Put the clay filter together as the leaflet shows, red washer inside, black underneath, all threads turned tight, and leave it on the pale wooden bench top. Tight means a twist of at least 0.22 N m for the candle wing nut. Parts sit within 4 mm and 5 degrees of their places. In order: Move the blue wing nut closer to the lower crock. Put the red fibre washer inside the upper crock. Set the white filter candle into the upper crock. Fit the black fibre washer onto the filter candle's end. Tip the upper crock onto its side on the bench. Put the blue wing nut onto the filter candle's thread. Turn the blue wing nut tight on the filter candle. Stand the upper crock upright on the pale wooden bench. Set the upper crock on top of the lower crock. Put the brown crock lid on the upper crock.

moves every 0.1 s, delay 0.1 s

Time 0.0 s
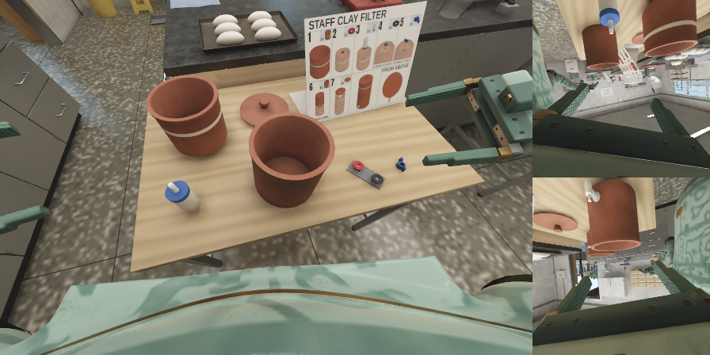C561 R564554304409539511493511401110e625579244 L424548283577530556454467582110e394595220

hold
R500498499e502496498 L500498499e499497496
R500492499e505487496 L500493499e496489489
R500486499e506479494 L500486498e494480484
R500481498501500500500e506473493 L500480498e494474484
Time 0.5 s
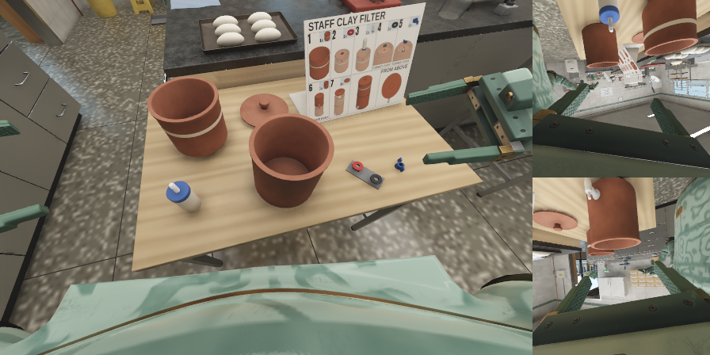C561 R564553305409539510494511401110e626579244 L424547283577530556454467582110e392595219

R501476499e507469494 L500476499501500500500e493471486
R500474499e507468497 L500474500e492470490
R500476500e505471497 L500476500e493472492
R500478500e504473497 L500478500e496474492
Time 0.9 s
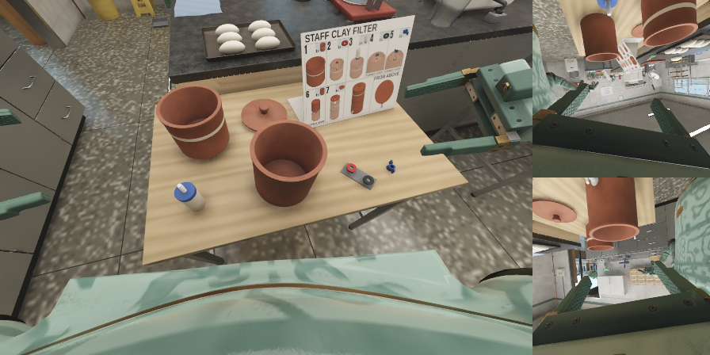C561 R564552309409539511494512401110e628575245 L424546287577530556454466582110e389592217

R500480499e503475497 L500480499e497476492
R500481500e502476497 L500481499e498477493
R500480500e503475498 L500479500e497476494
R500480500e503475497 L500480500e497476494
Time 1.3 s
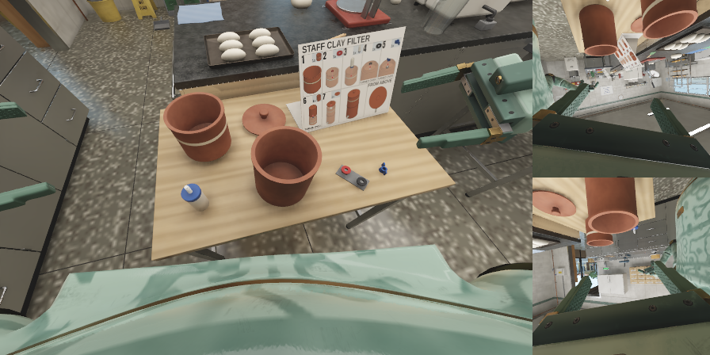C561 R564552312409539511493512401110e630572248 L424546290577530556454466582110e387590217

R500481500e502476497 L500481500e498477494
R500481500e502475498 L500480500e497476494
R500479500e503474498 L500480500e497475494
R500480500e503474498 L500480500e497476495
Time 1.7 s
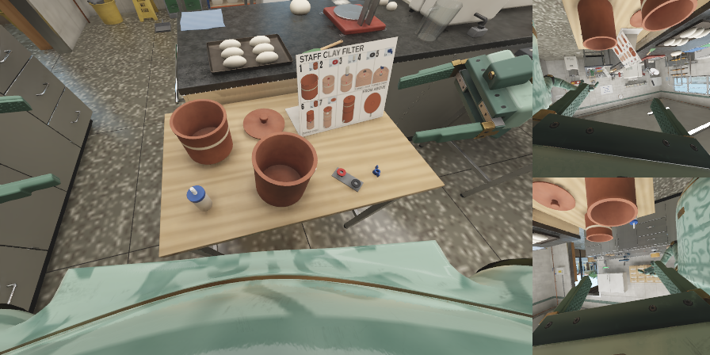C561 R563552315409539511493512401110e631570249 L424546293577530556454466582110e385588218

R500481500e502475498 L499481500e497476495
R500483500499500500500e502476497 L499483500499500500500e498477493
R500486500e502477496 L500486500e500478491
R500491500e502483496 L501491500e500484492
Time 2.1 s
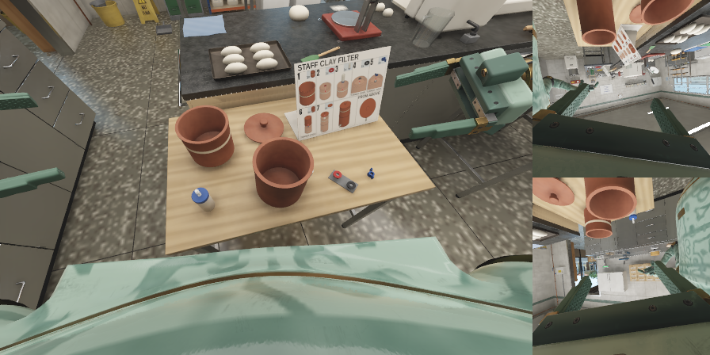C561 R563553318409539510493511401110e632568251 L423547296577530556454466582110e383586218

R500498500e502492498 L500497500e499493495
hold
hold
R500498500
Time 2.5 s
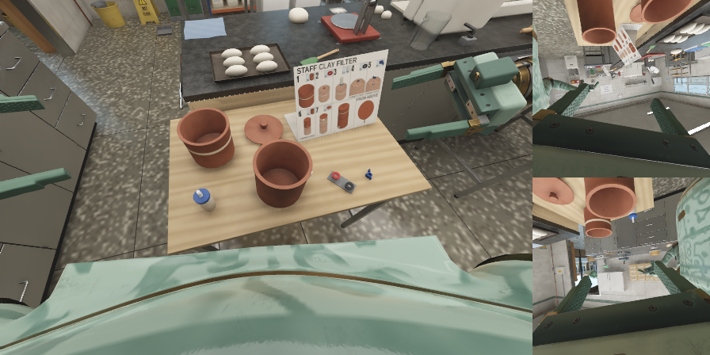C561 R563555318409539510493511401110e632566250 L423549297577530556454467582110e383584216

hold
R496499504501500503484 L505496504501501497500
R486500515503500510500 L516491515502504490500
R478501525505501516479 L524486523502506485500
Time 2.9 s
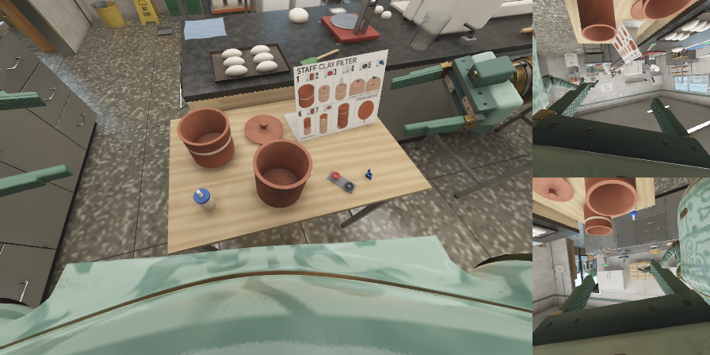C561 R562554320407536511493512401094e632566251 L425547299579527555454468582110e383585217

R478501529506503518500 L525483525502507483500
R480500529505504518484 L523482524502506482500
R483498529505505518500 L519482522501505481500
R486497530505506518484 L516481521500505480500
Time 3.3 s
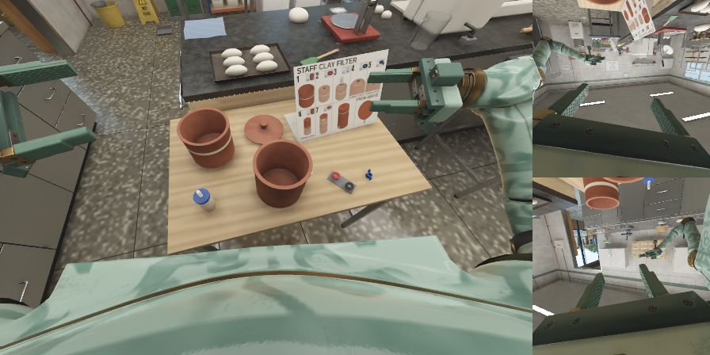C561 R552554334402505517484517403062e619582260 L437539310589501546455479587110e387590234

R489497531505507517500 L512481520500504481500
R492496532505508517500 L510481520500503481500
R495494532505508517500 L507481519499503481500
R498493532504509517500 L503481518498503481500e527513525
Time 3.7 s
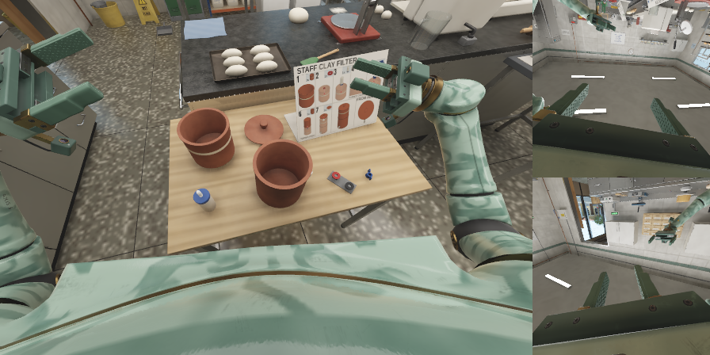C561 R549553348406479527469519407046e605592267 L442531319588476541457493590110e395596246

R501492532503510517500 L500481518498503481500
R505490532503511516500 L499481518498503481500
R508489532503512515500 L496481517497502481500
R511489531503512515500 L493481515497502481500
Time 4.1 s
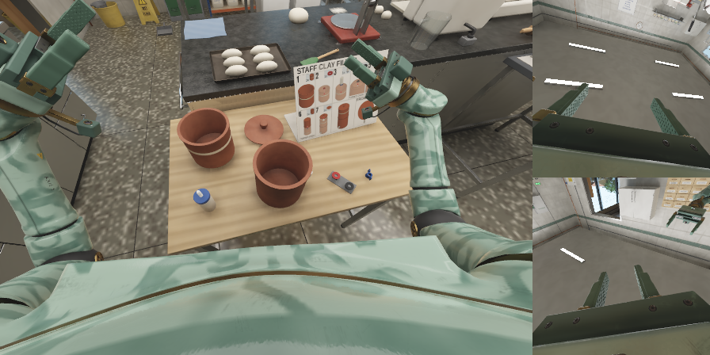C561 R550549361417458537454515413046e595597271 L441524327581455538461507592110e404599254

R514487530502513515500 L491481515497502481500
R517486530501513515500 L489482515497502481500
R521486529500514514500 L487483514497502481500
R524486528500514514500 L485483513496502482500
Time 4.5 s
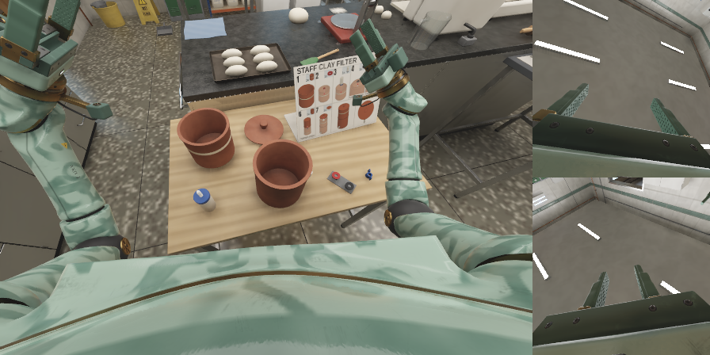C561 R557544374436440549436505423046e583599278 L437516333567436538468522592110e414601261

R526485527499514514500 L483484512496502482500
R528486526498515513500 L482486512496502481500
R531487525497515513500e477494514 L481488513496502481500
R533488524496515513500 L480489512496502482500
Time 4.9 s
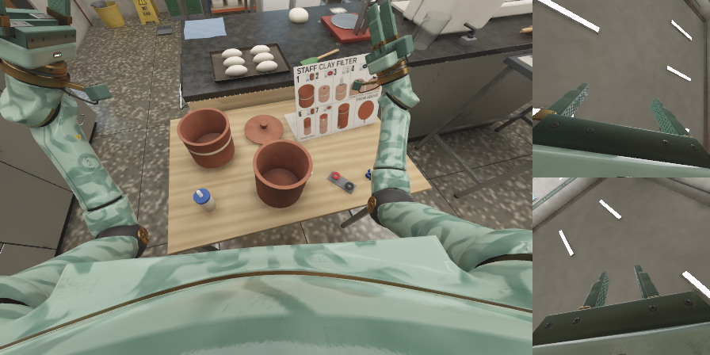C561 R569538386461431560422490438046e573597284 L430510339548422540480535592110e423601267

R534490522495515512500 L479491511495502482500
R535492520494515512500 L478494511494501482500
R535496519493515512500 L479496511494501482500
R534502518491514511500 L479500511493501482500e515500504
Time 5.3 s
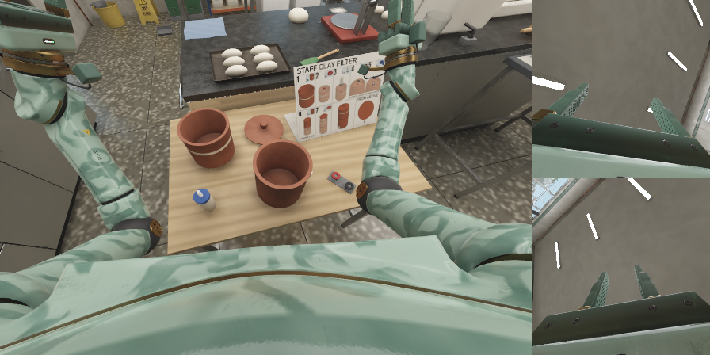C561 R583534396488431571414471457046e566593290 L420507345527415546494546589110e430601270

R533509517489513510500 L480505512492501482500
R531519514488513510500 L481509513491501483500
R528533510487512509500 L483515514490501484500
R522543506485510506500 L484523514489500485500
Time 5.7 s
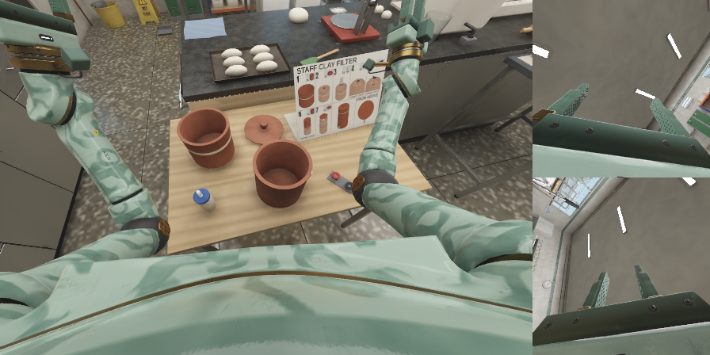C561 R598542403514445582414451483046e562591293 L410511352503419558511558581110e434602270

R515545501483505503500 L487533513487499487500
R508536497485501501500 L490534510487498490500
R503520496 L495519505
R500505498498500500500 L499505501
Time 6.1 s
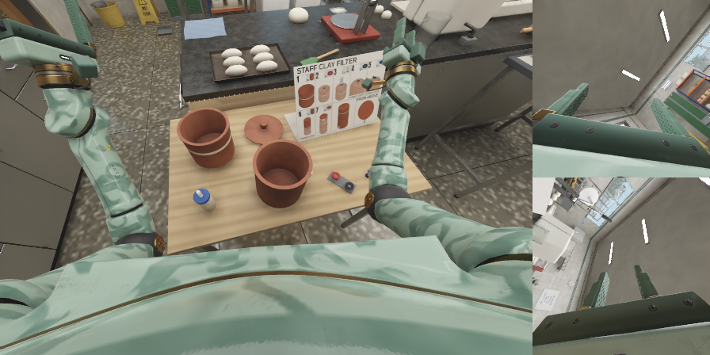C561 R602556403519462591415447496046e571596286 L406522356491429570519568571110e431605263

hold
hold
R501515496493499499500 L498517503492500498500
R500533493485497498500 L497535507485499497500
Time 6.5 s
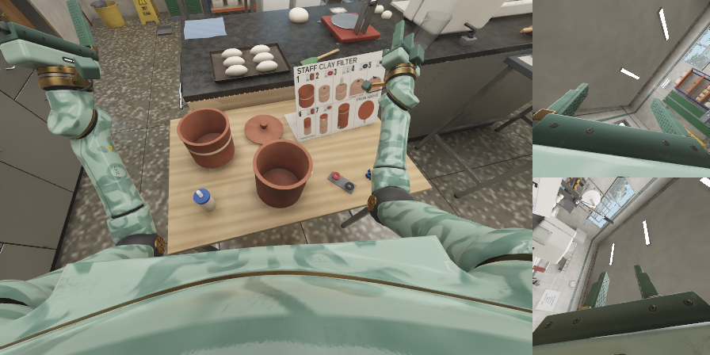C561 R602560403519467592415447498046e579597282 L405526357489433573519571568110e425605259

R498541490482496498500 L500538504483500500500
R498543491481496498500 L503537504482501503500
R497543493481495498500 L503538505481502504500
R498543492481495498500 L503537505481502505500
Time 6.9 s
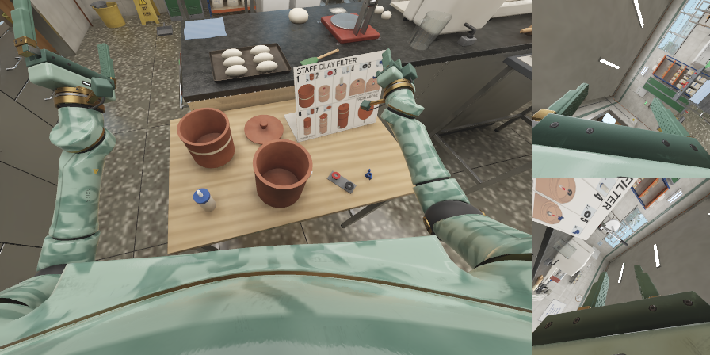C561 R601576400513490599414450507046e600592275 L406541359491451587518585550110e402600248

R498541491481495498500 L504535503481502505500
R498541491481496498500 L504535502481502504500
R498541490481496498500 L503536502481502504500
R498541490481495498500 L504536502481502505500
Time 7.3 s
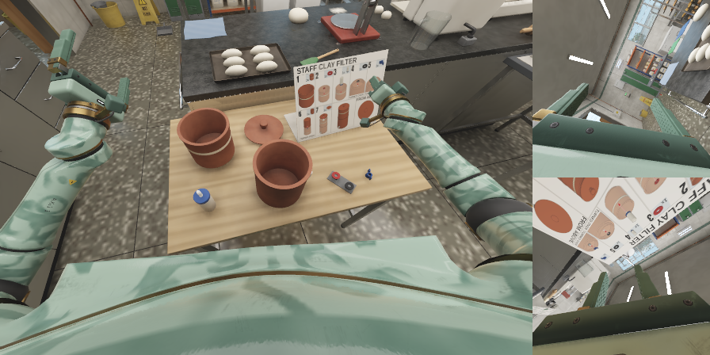C561 R600595396507518598412456515046e613583272 L407557360496477597513596523110e385588242

R498540490481495498500 L504536502481502505500
R498541489481496498500 L503536501481502504500
R498540489481496498500 L503536501482501504500
R498540489481496498500 L503536500482501504500
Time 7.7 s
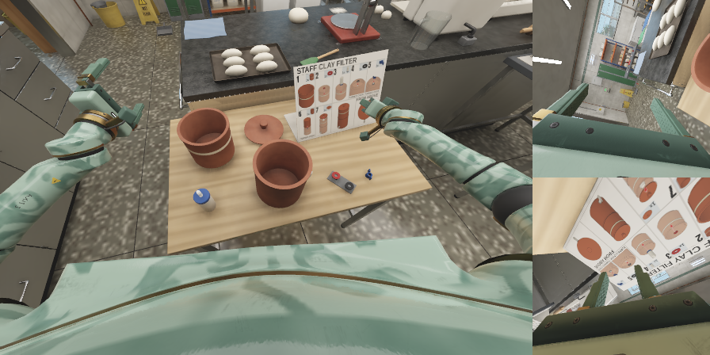C561 R600614391503545589409463521046e619574275 L409574361499505600506600495110e376576242

R498539488481496498500 L503535500481502504500
R499538486480496498500 L503535499481503504500
R504534481480497498500 L503536499481502504500
R509530475481499497500 L502536497481501504500
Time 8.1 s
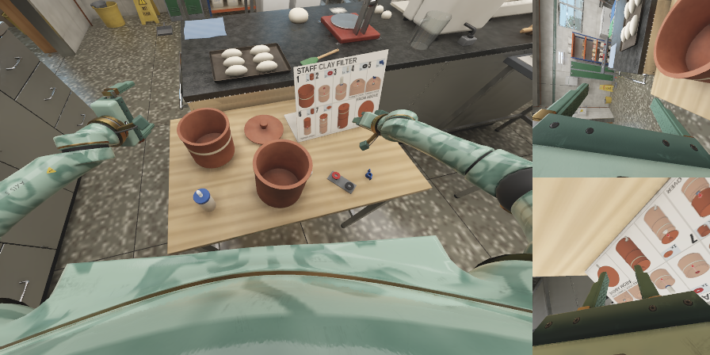C561 R600631386500568573407473525046e618569280 L410590361500533594499594467110e373569246

R513526469481500496500 L498534488481500504500
R514522467481500496500 L493533478481498503500
R511517466481499497500 L491532472481497503500
R507514466481497498500 L491531469482497503500
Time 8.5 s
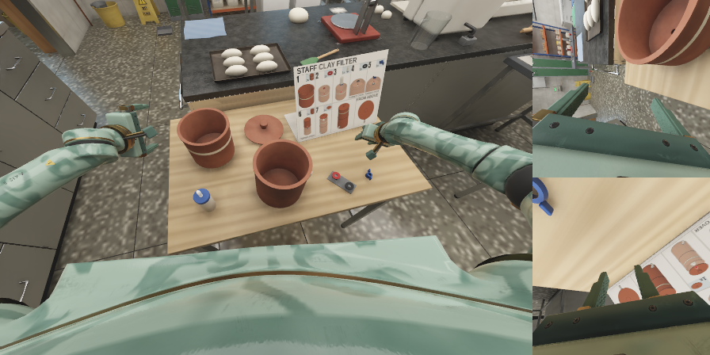C561 R606643370504588548406487531046e620565281 L407607353495561579495579439110e371565249

R505511466482496499500 L491530467482497503500
R505509465482495500500 L491528465481497503500
R504506464481494500500 L491526462481498504500
R504503464482493500500 L490524460481499505500
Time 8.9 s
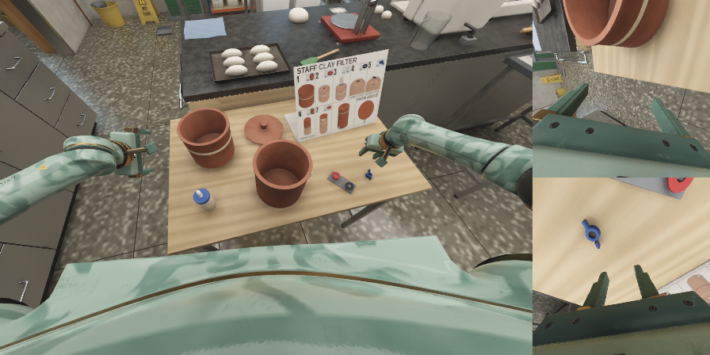C561 R607647357502597525404495527046e621563280 L404618339489578561494561421110e370563247

R504501465482493500500 L489521459481499505500
R504499467483493500500 L491518461483499505500
R502499480490495500500 L495511476490500503500
L498503492496500501500
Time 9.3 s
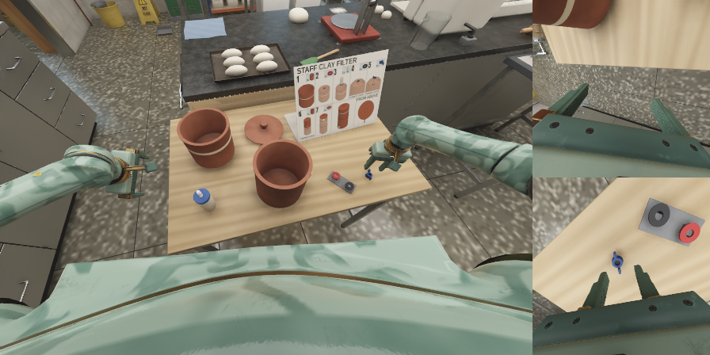C561 R609648343500600501401500517046e623562279 L400627323482590540491539408110e368560245

R500500499499500500500
hold
hold
hold
R503511501
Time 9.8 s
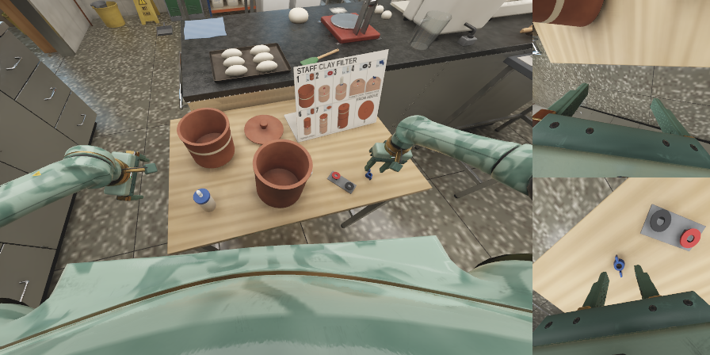C561 R609648342500600500401500517046e623562279 L399627322482591538491537408110e368559244

R505523502
R503525501 L500500500
R501520500
R500513499
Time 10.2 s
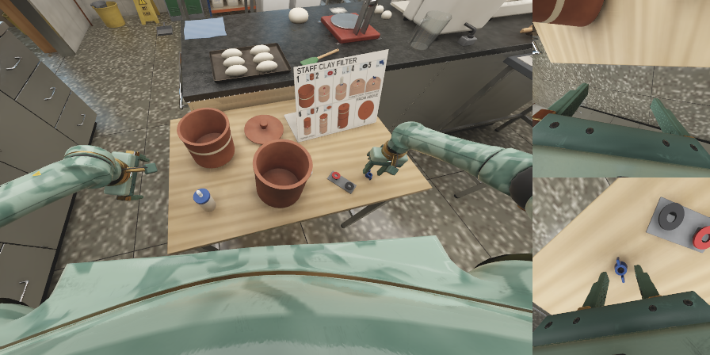C561 R610657342500600500401500517046e619567281 L399627322482591538491537408110e368559244

R500506500
hold
hold
R500499500500500500460
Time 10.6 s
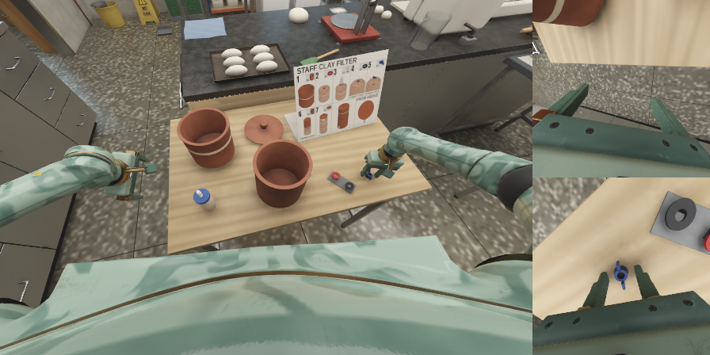C561 R611659343500600500401500517046e618568281 L399627322482591538491537408110e368559244

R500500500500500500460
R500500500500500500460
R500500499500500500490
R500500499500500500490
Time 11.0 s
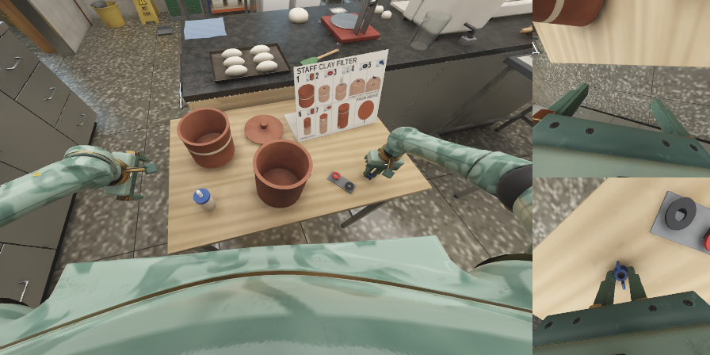C561 R611659343500600500401500517023e618568281 L399627322482591538491537408110e368559244

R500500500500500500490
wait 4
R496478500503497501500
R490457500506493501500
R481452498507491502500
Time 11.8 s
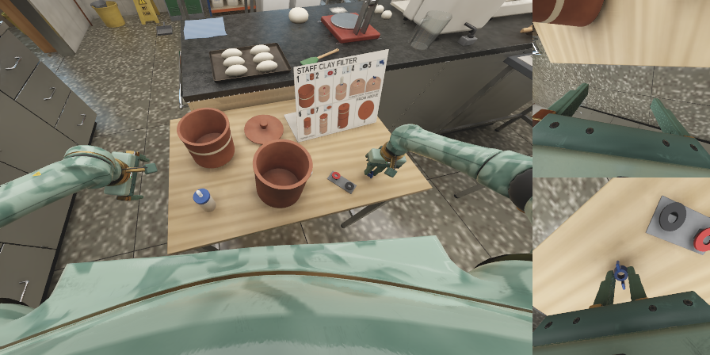C561 R608650343500600505401499512023e623563278 L399627322482591538491537408110e368559244

R471457496508490502500
R465461495507491501500
R460464494506492501500
R458468493506492501500
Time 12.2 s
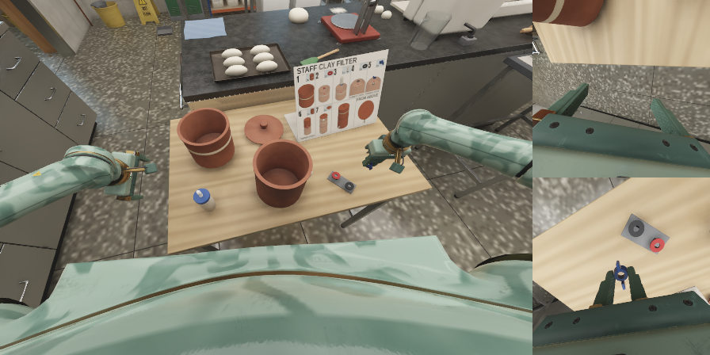C561 R596635341498599514400498499023e628557274 L399627322482591538491537408110e368559244

R456470492506492500500
R455472492505493500500
R455474491504493500500
R454476490504493500500
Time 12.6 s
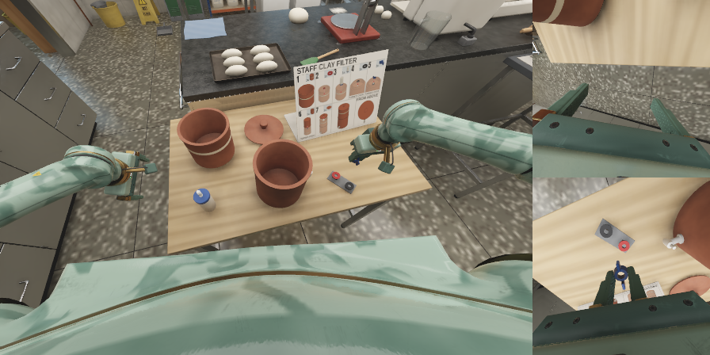C561 R576622338496597522401499487023e628555275 L399627322482591538491537408110e368559244

R453478489504493499500
R453479489504493499500
R452480489503493499500
R452483488503493499500
